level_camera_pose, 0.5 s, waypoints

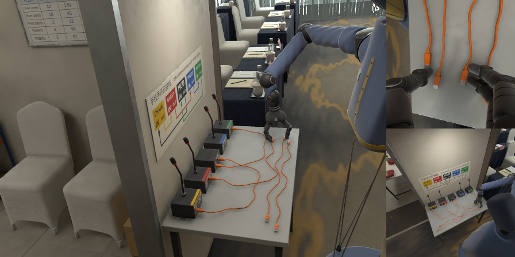R 399 1051 1873, 12 99 -3, -97 12 21, 72, tips 0 -48 176, 15 47 178, -15 47 178. Base. Camera 1085, -5 45 89, 99 10 0
R600763718512599497403512521072t500500500i500500500m500500500 B500500500

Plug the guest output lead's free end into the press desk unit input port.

R597761718509600499402509518040t500516482i500480482m500480482
